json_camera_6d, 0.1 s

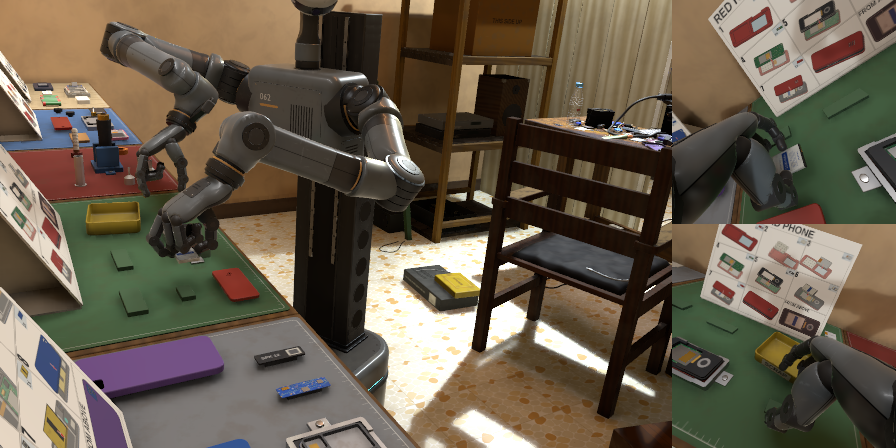R -361 -74 1273, 13 99 6, -89 14 -43, 38, tips 17 9 123, 27 83 125, 6 44 75, -13 40 67. L -242 53 985, -6 94 34, 79 -16 58, 15, tips 17 -24 108, 26 -68 109, 6 -44 65, -13 -42 59. Base. Camera 450, 6 -94 -34
{"right": {"position": [-0.361, -0.074, 1.273], "rotation": [0.439, -0.002, -0.898, -0.889, 0.143, -0.435], "gripper": 0.038, "thumb": [0.017, 0.009, 0.123], "index": [0.027, 0.083, 0.125], "middle": [0.006, 0.044, 0.075], "ring": [-0.013, 0.040, 0.067]}, "left": {"position": [-0.242, 0.053, 0.985], "rotation": [-0.604, -0.306, 0.736, 0.795, -0.162, 0.585], "gripper": 0.015, "thumb": [0.017, -0.024, 0.108], "index": [0.026, -0.068, 0.109], "middle": [0.006, -0.044, 0.065], "ring": [-0.013, -0.042, 0.059]}, "base": [0.000, 0.000, 0.000]}

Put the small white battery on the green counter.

{"right": {"position": [-0.361, -0.074, 1.273], "rotation": [0.439, -0.002, -0.898, -0.889, 0.143, -0.435], "gripper": 0.038, "thumb": [0.017, 0.009, 0.123], "index": [0.027, 0.084, 0.125], "middle": [0.006, 0.044, 0.075], "ring": [-0.013, 0.040, 0.067]}, "left": {"position": [-0.235, 0.075, 0.955], "rotation": [-0.605, -0.301, 0.737, 0.794, -0.157, 0.588], "gripper": 0.000, "thumb": [0.018, -0.026, 0.107], "index": [0.026, -0.063, 0.108], "middle": [0.006, -0.044, 0.065], "ring": [-0.013, -0.041, 0.059]}, "base": [0.000, 0.000, 0.000]}
